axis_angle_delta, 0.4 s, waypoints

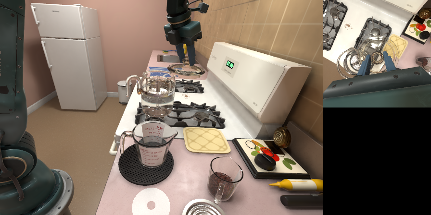R 504 -51 1202, 42 -4 -91, -10 -100 0, 35. Camera 48 -372 1308, 64 60 -47, 70 -71 5

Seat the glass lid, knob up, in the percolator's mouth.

position: -0.4 10.3 -0.1; rotation: -0.04 0.02 1.00 11.8; gripper: 2.8
